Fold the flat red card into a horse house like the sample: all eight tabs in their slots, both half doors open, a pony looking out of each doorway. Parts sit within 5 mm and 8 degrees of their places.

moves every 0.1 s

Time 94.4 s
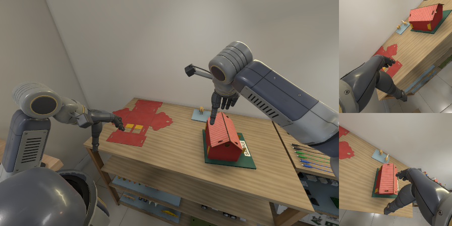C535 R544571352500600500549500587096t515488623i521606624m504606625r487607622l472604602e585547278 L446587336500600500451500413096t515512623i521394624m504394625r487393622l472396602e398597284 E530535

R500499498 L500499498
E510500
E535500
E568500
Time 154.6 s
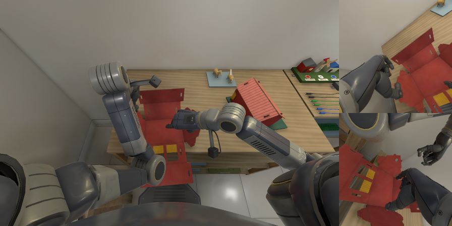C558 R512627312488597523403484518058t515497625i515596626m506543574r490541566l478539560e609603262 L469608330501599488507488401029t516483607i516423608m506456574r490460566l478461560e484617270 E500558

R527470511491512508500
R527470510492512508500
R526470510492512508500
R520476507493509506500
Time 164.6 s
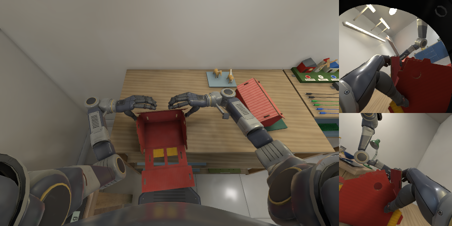C558 R511633335424561480438422498096t515491624i520606624m504602625r488600621l472599605e589613277 L474633332579561493438578493096t516522619i521390622m504390623r488390620l472392600e448626269 E500558

Lt499495502
R499500499 Lt499495502
R499501499 Lt499496501
Lt499496501
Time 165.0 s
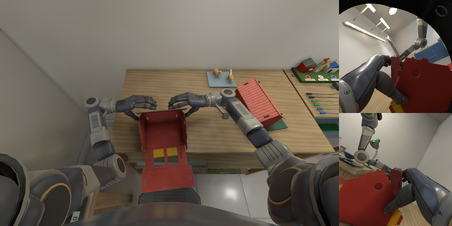C558 R511633335424561480438422498096t515491624i520605624m504602625r488600621l472599605e589613277 L474633332579561493438578492096t515517620i521390622m504390623r488390620l472392600e448626269 E500558

Ri501501500
hold
Lt499500500i500499500m500501501r500501501l500501501
R497500499500497502500t500507502i500496501m500499500 L500500498501501499500t500502500i500507504m500510502r500509502l500509505
R492500499501492504500 L500500495501502496500i500511504m500513502r500513502l500511506e495501498
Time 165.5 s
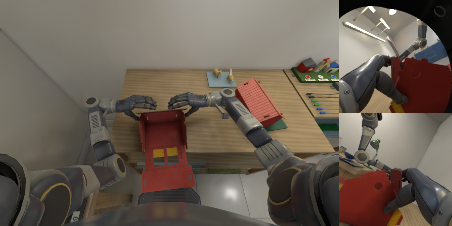C558 R511633335423561479439421497096t515491624i521605624m504602625r488600621l472599605e588613279 L474633332579561493439579493096t515517620i521391622m504393624r488392621l472395602e448626269 E500558

R492500498501489504500t500508502i500496501m500498500r500498500 L500500495501505496500t500501500i500512503m500511501r500511501e485500500
R496501497501488503500 L500502496501510497500t499499500i500508501r500505500e475497505
R498502496501486501500 L500503497501513499500t499489503i500503501m500499500r500503500l500502501e469493511
R498503496501485500500 L500504496501514500500m500499500e466489514
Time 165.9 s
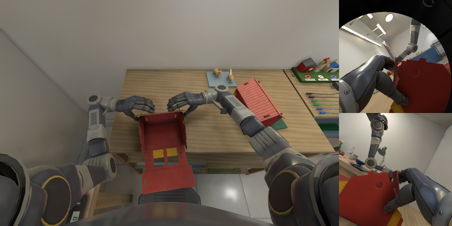C558 R510634334427559466442420485095t517492624i520603625m504600625r488598621l472599605e584608289 L474633331579559483441580502096t517518620i521403626m504403625r488403622l472403606e438625271 E500558

R497503495502488499500 L501504496501511501500t498490503e473490510
R497504495504495498500 L502505496502504503500e486496503
R497505495505498496500 L504505496504501506500e493499498
R496506494506498494500 L505505495505502508500e494499499
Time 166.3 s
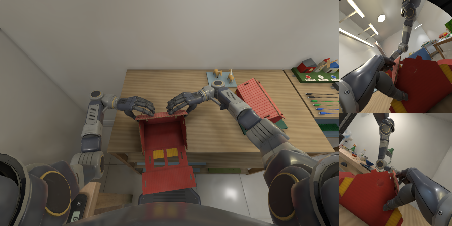C558 R510635333434564462440424475092t518494625i520603625m504600625r488598621l472599605e582605293 L473635329573564478436576510095t518511623i521401626m504402625r488404622l472404607e430623272 E500558

R496507495505498495500 L505507497503502506500
R497508497502499498500 L503508498501501502500
R497508498 L503508498
R497509498 L503509498
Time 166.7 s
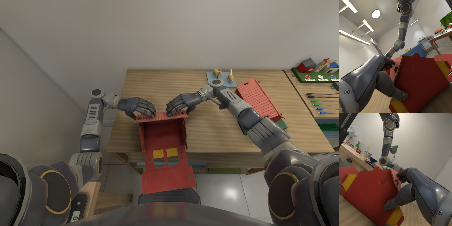C558 R510637333437569463437428471093t518495625i520607624m504600625r488598621l472599605e583604294 L473637329569569479432572513095t518510623i521398625m504402625r488404622l472404607e429623272 E500558

R497509498 L503509498t497492503i500512501m500507500r500507500l501505502
R497509497 L503509498
R497508497 L504509498
hold
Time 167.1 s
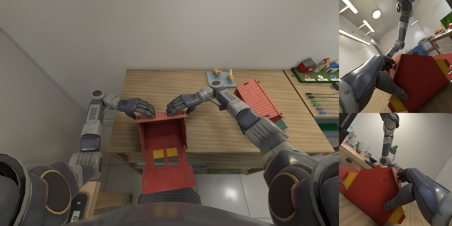C558 R510639333437568463438427472095t518496625i520610622m504601625r488598621l472599605e581604295 L473638330570568479433573513094t518509624i521396623m504406625r488411622l473409608e429622273 E500558

R496507497
Lm500503500
hold
hold
R499502498501500498500m500498501 L502503498
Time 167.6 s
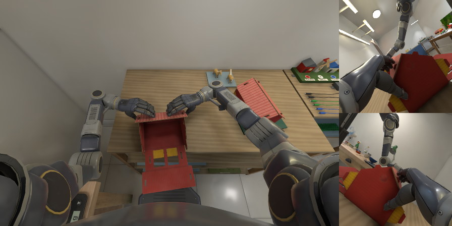C558 R510639334437568463438427472096t518496625i520611622m504601625r488598621l472599605e581604295 L473638330570569479432573513093t518509624i521396623m504406625r488411622l473409608e429622273 E500558

R501497498t497501500i500491504m500499501r500502500l500501500 L499498498t497495501i500511503m500499500r500496500l499497499
R503493499t498497499i501493503m500501500r500505500l500503499 L497494498t497499500i500504502m500493500r500489500l499491496
R506489500t499494498m500503499r500506500l500504498 L494490498t497502499i501499501m500489500r500486500l499489495e493497501
R513483503m500503500 L488483499i501496500e485493503
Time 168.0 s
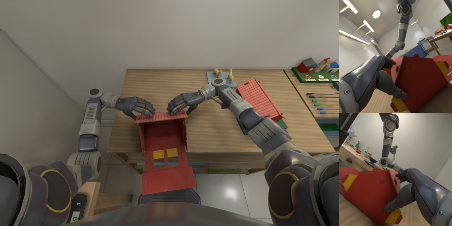C558 R513635333438569463437428472096t515492624i521604625m504603625r488604622l472602604e584604293 L471635329569569479432572513096t515508624i521398625m504398625r488399622l472399604e428622272 E500558

R518478505 L482477500r500495500l500496498e479490505
R521475507 L478475502t500501500e476488506
R521476507 L478478502e476487506
R513485504 L486486501e485491504
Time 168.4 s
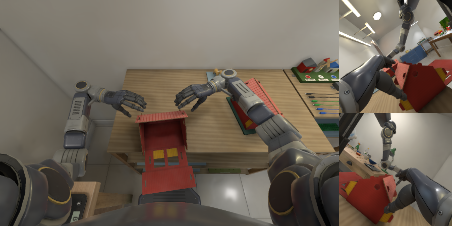C558 R521625337438569464437428471096t515490623i521604625m504604625r488604621l472603603e588600294 L462625330569569479432572514096t515510624i521396625m504396625r488396622l472397603e418618274 E500558

hold
hold
hold
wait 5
Ri500501500r500492501l500499501
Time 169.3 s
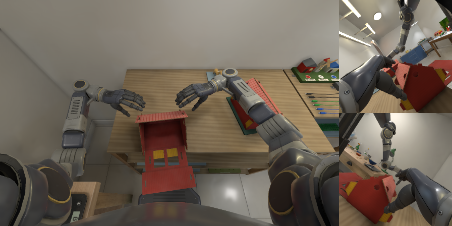C558 R521625337438569464437428471096t515490623i521604625m504604625r488604622l472603603e589599294 L462624330569569479432572514096t515510624i521396625m504396625r488396622l472397603e417617274 E500558

Rt500499500i501502500m501501500r500463495l502480506 L500500499
Rt500498500i502502500m502502500r501440469l506450497
Rm502502500r502450451l507441470
Ri501501500r502478454l504463454
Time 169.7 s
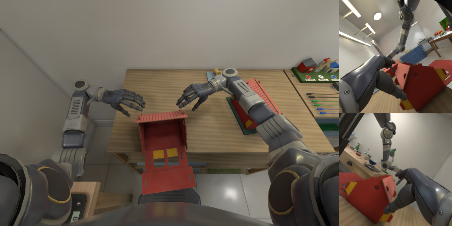C558 R521625337438569464437428471096t515488623i523605625m506606626r489540581l478541587e589599294 L462625330569569479432572514096t515510624i521396625m504396625r488396622l472397603e417617274 E500558

Rr501496479
Rl500501484
Rr500500498
Rr500501497l500500497
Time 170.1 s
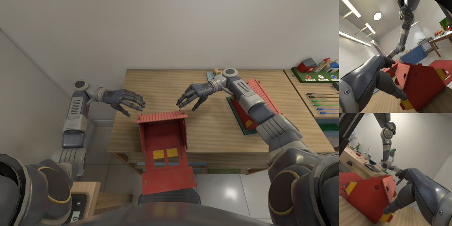C558 R521625337438569464437428471096t515488623i523606624m506606626r490540568l478539561e589599294 L462624330569569479432572514096t515510624i521396625m504396625r488396622l472397603e417617274 E500558

Rr500501497
Lt500501500i501499500m501499500r500511501l501504502
Lt500502500m502499500r500544491l502525506
Li502498499m502498500r501558467l506555493
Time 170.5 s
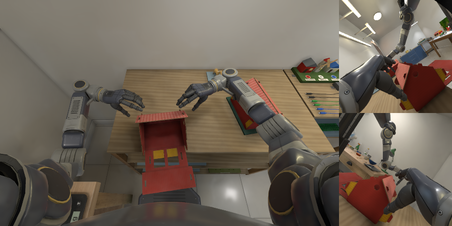C558 R521625337438569464437428471096t515488623i523606624m506606626r490540566l478539560e589599294 L462624330569569479432572514096t515512623i522396625m505395625r488429618l473416609e417617274 E500558

Lt500501500r503546451l507557464
Lm501499500r502518458l505533455
Lr501503478
Ll499498489
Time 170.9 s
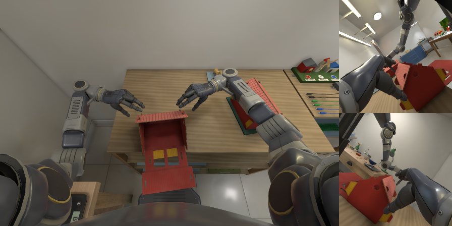C558 R521625337438569464437428471096t515488623i523606624m506606626r490540566l478539560e589599294 L462625330569569479432572514096t515512623i523398626m506394625r490460568l479462564e417617274 E500558

Ll501500496
Lr500500498l501500498
Ll501500498
Lr500500499
Ll500500499
R501499498t500507501i500494501m500497500 L500500499500500501500t500493501i500501500m500503500l500500499
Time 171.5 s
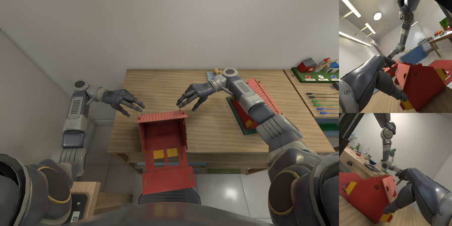C558 R521625337438569464437428471096t515488623i523606624m506606626r490540566l478539560e589599294 L462625330569569479432572514096t515512623i523398626m506394625r490460566l479461561e417617274 E500558

R505494496502503494500t500509501i500493501m500495500e513496493 L499500503500499507500t500484501i500509500m500511500e490493503
R509488493505506488500i500493501e525494485 L497499509500497514500t500485501m500512500e480486505
R511485491506508485500m500495500e527492482 L496499510500496518500t500488500i501506499m500512500e478482507
R511485490506508484500m500495500e525491483 L496500510500496519500t500487500i501508499m500512500e484484508
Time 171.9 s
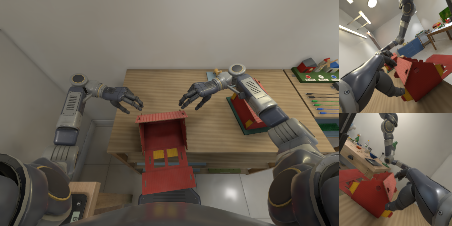C558 R525621335447580473425440473087t515497624i523597626m506600625r490540566l478539560e597598288 L460625334556580481420559511073t515495624i523408626m506407625r490460566l479461560e410612275 E500558

R511486491506508485500t500502501i501500500m501500500e523489486 L496500511500496518500t500486500i500510500m500512500e489487510
R510487491506508485500t499500500i500499500m500498500 L497501512500495518500t500487500i500510500m500512500e492487511
R507487490507508485500 L497501512501495519500t500490500i500511500m500512500
R504488487507508485500t500499500 L496501512501496519500t500491500i500511500m500512500
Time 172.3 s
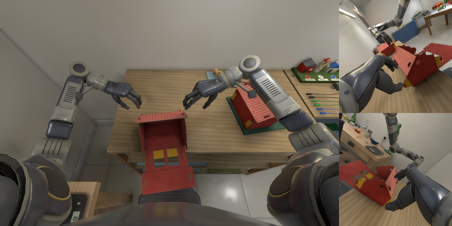C558 R530616332465593487410463478084t515498624i523596626m506597625r490540566l478539560e607592282 L457627340532593484406534505043t515479625i524421626m506423625r490460566l479461560e406606280 E500558

R499490482507508486500 L498502511500496518500t500491500i500512500m500512500
R493493478509508487500 L500504510500496517500t500491500i500513500m500512500
R483498472510508489500 L507512507500497515500t501492498i499506499m500505499r500500499l500500499
R472503466510507491500e506496494 L515519503500497512500t500499500i500504500m500502500r500500501
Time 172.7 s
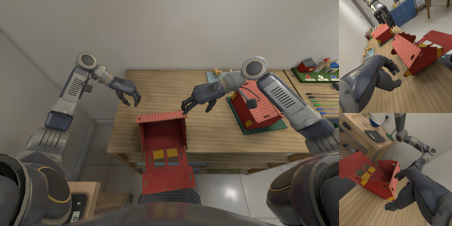C558 R527614323484599503402484487085t515497625i523596626m506597625r490540566l478539560e613588277 L457630344508598484400508499017t515468624i524436626m506437625r490460566l479461560e406602285 E500558

R465507463510505495500e501499499 L520523498500498507500t500493498i500506499m500505499r500500499
R462509463510503498500 L521522495t502479492i499514496m499512495r500499498l500499498
R461511464509503499500 L514514496501500500500t500498499i500503499m500502499r500499500l500499500
R461514466509503499500 Lt499508503i500496501m500496502r500500501l500500501
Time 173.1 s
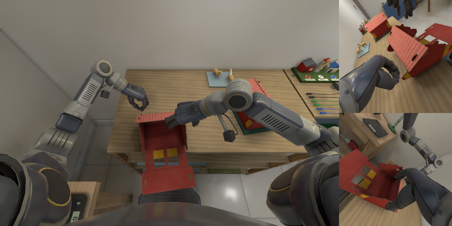C558 R511618308490598518401492492084t515497625i523596626m506597625r490540566l478539560e611589278 L465638344502599484400502498000t516456620i523445623m506445622r490459565l478461558e409605286 E500558

R464522475509503498500
R468531485510503498500
R475539496510503497500
R481544505509503497500
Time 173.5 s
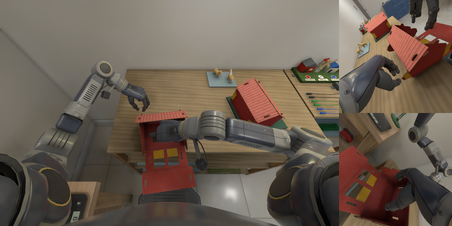C558 R497631302495595532400496495084t515497625i523596626m506597625r490540566l478539560e601599283 L465639344502599485400502498014t515467624i523439625m506439625r490460566l478461559e410605285 E500558

R486544511507502498500
R490540515506501498500
R494533518504501498500
R497527519 L500500499
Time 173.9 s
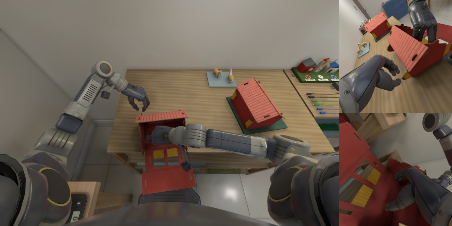C558 R492649308499592540400500498084t515497625i523596626m506597625r490540566l478539560e595607281 L465638344502599485400502498014t515467625i523439625m506439625r490460566l478461559e410605285 E500558

R499523519
R499521517
R500518512
R500516505
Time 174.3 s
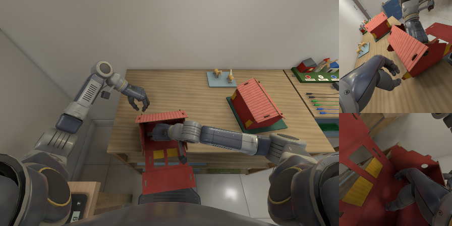C558 R491658316499592540400500498085t515497625i523596626m506597625r490540566l478539560e593607282 L465639344502599485400502498014t515467625i523439625m506439625r490460566l478461559e410605285 E500558

R500515501
R502520502i502501500
R503520503
Ri504504499
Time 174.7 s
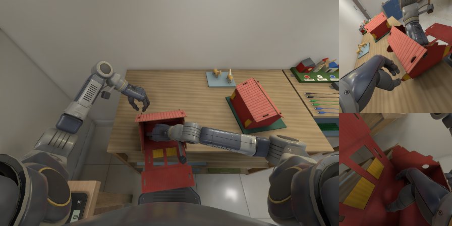C558 R490660317495591541400496497085t512496624i519593626m506597625r490540566l478539560e593608283 L464639345502599485400502498014t515467625i523439625m506439625r490460566l478461559e409605287 E500558

Rt504502500
R504519505i506505500
Rt505504501i506505500
Ri507506500
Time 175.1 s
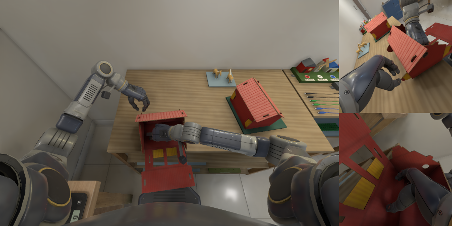C558 R490659317495591541400496497085t512495624i519594625m506597625r490540566l478539560e593608282 L464639345502599485400502498014t515467625i523439625m506439625r490460566l478461559e409605287 E500558

Rt506504501i508506499 L498500502
Rt506504501 L498500504
Rt506504501i509506500
Rt506505501i509506500 L498501502
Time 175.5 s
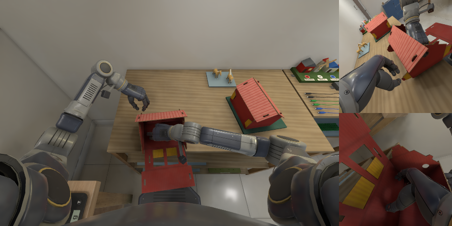C558 R490659317496591541400496498085t514496624i521595625m506597625r490540566l478539560e593608282 L464638345502599485400502497014t515467625i523439625m506439625r490460566l478461559e409605287 E500558

Ri510507500
Rt506505501i510507499
Ri511507499 L499502501
L499508500
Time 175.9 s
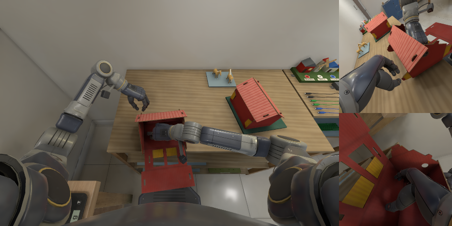C558 R490659317496591541400496498084t515497624i523595626m506597625r490540566l478539560e593608282 L464639345502599485400502497014t515467625i523439625m506439625r490460566l478461559e409605287 E500558

Ri510507498 L499515500500501500500
Ri510507498 L499517500
Rt505505502 L499515499e500503497
Ri510507498 L499515499e499502496
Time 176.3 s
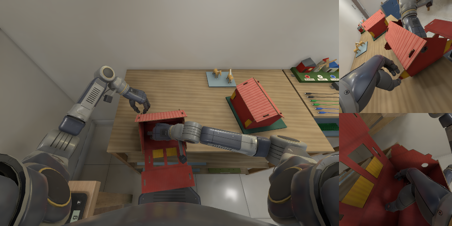C558 R490659317496591541400496499084t515497624i523596626m506597625r490540566l478539560e593608282 L464645344502599485400502498014t515467625i523439625m506439625r490460566l478461559e410607286 E500558

L499514499
L499509500
Rt501505501i503501500m500497500l501500499
Rt500512501i501495501m500494500r500500497l501500497
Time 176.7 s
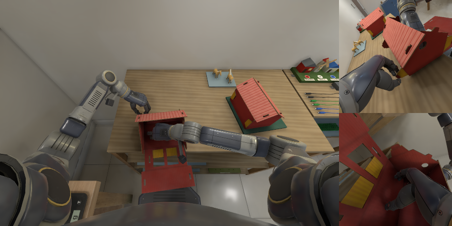C558 R490659317496591541400497499084t515497625i523595625m506596625r490540566l478539560e593608282 L464649344502599485400502498014t515467625i523439625m506439625r490460566l478461559e410608285 E500558

Rt501519501i500492501m500491500
Rt502516501i502494501m500495500r500500497l501500497 Lt500495500i500503500m500504500
R503520504t503512501i503496501m501500500r500500497l501500497 Lt500494500i500504500m500505500
Rt504507501i504498501m500504500r500500497 Lt500494500i500504500m500505500
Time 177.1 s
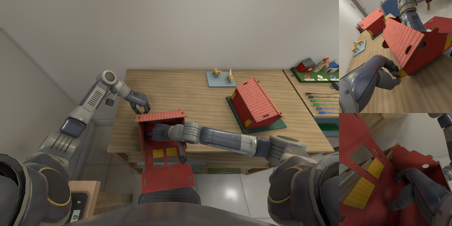C558 R490659317495591541400496498077t510499625i520594625m506589625r490540562l479539556e593608282 L464649344502599485400502498008t515464625i523441625m506442626r490460566l478461559e410608285 E500558

Rt505505501i504499501m500504500r500500497l500500498 Lt500495500i500504500m500505500
Rt505503501i504500501m500504500r500501498l500501498 Lt500495500i500504500m500505500
Rt505502501l500501499 Lt500500499i500504500m500505499
Ri504501500m500502500r500501501l500501501 L499501501t501493498i500502499m500502499
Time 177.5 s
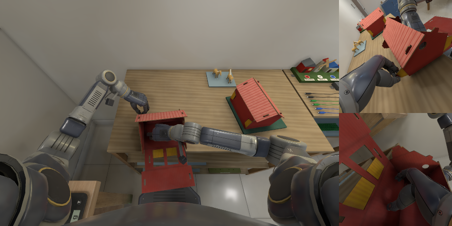C558 R490659317495591541400496497080t510499624i519593626m506594625r490541559l479540553e593608282 L464649344502599485400502498000t515461625i524445626m506448625r490460566l478461559e410608285 E500558

Rt505501500l500500502 Lt502483493i499507497m500505496r500500498l501500498
Ri504502500m500501500r500500502l500499502 Lt503473488i497511495m499509494r500500497
Rr500500502l500499502 Lt503476489r500500497l501499497
Rt505501501m500501500r500500502 Li497514494m500507497r500500497
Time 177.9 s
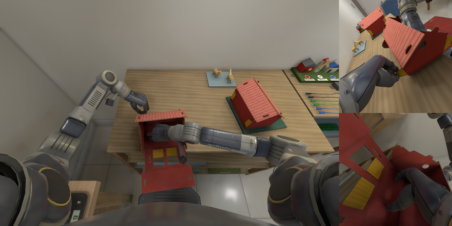C558 R490660317495591541400496497081t510498624i519593625m506595625r490541562l478540556e593608282 L464649344502599485400502498000t515455623i523444625m505453622r490460563l479461557e410608285 E500558

Rr500500502l501500502 L499500501t503479490i497516493m500506497r500500497l501500498
L499500501500501500500r500500497l500500498
L499500501500507499500r500500497l500500498
Rr500500501 L500500501500514498500l500500498
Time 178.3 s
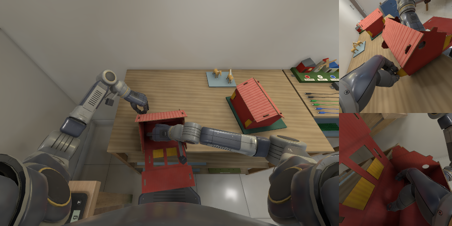C558 R490660317495591541400496497081t510498624i519593625m506595625r490541564l479539558e593608282 L465649344502599485400502503000t515455623i522444625m505454622r490460560l479460554e411607286 E500558

L500500501500517497500r500499497l500499498
Rl500500501 L500500501500518497500
L499500501500517497500
L499500501500517497500r499499499l500499499
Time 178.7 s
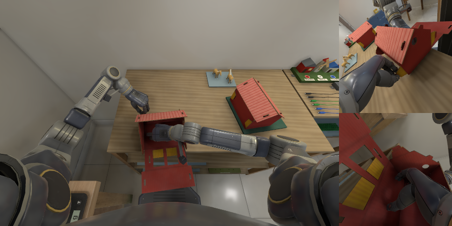C558 R490660317495591541400496497081t510498624i519593625m506595625r490541564l479539558e593608282 L465649344502599485404506528000t515455623i522444625m505454622r490459557l479459552e413603292 E500558

L499500501500517497500t502481492i498515494m501504498
L500500501500517498500t502479490i498516493m501505497r500499499l500499499
L500500501500517498500r500498499
L499500501500516498500t501478490i498517493
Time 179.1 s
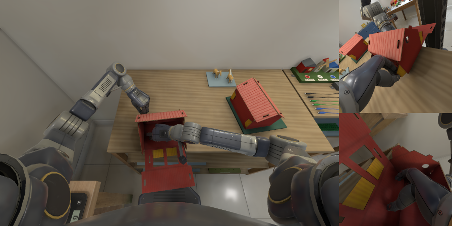C558 R490660317495591541400496497081t510498624i519593625m506595625r490541564l479539559e593608282 L465649344502599485415510552000t517455623i523444626m507454622r490457556l478458551e418599299 E500558

L498500501500510498500
Lt499477490m498506497
L498500500500501500500
hold
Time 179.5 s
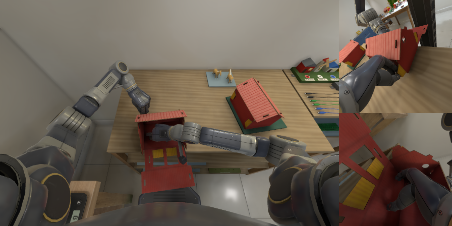C558 R490659317495591541400496497081t510498624i519593625m506595625r490541564l479539559e593608282 L465649344503599485421511560000t517454624i525444626m506455622r490457556l478458551e419597301 E500558

hold
hold
Lt499485493i496512495m500504498
Lt500496499i499504499m500501500
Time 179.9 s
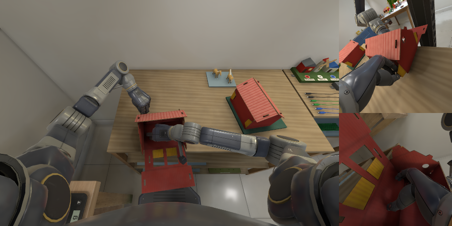C558 R490660317495591541400496497081t510498624i519593625m506595625r490541564l479539559e593608282 L465649344502599485421511560000t517454624i525444626m506455622r490457556l478458551e419597301 E500558

Lt500501500i500499500m500499500
Lt500502500i501498500m500497500
Lt499502500i500497500m500496500
Lt499504500i500496500m500494501
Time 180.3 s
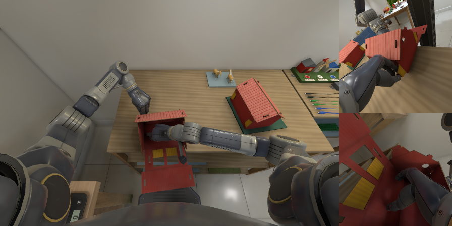C558 R490660316495591541400496497081t510498624i519593625m506595625r490541564l479539559e593608282 L465649344502599485421511560000t517458624i525442626m506453622r490457556l478458551e419597301 E500558

Lt498509499i500493499m500489502r500501502l500500503
Lt498510499i499494499m500490502r500502506l501502505
Lt499507500i499497500m501493502r500501504l501503506
Lt499502501m501496502r500502506
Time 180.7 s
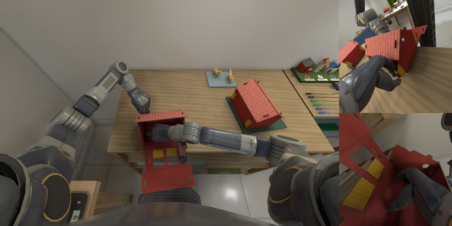C558 R490660317495591541400496497081t510498624i519593625m506595625r490541564l479539559e593608282 L465649344502599485421511560014t515468624i524437625m506442624r490458561l479460556e420597301 E500558

Li500498500l500500502
Lt500499500i500498500l500500502
L500501501500498500500r500500502
L501501501500492501500
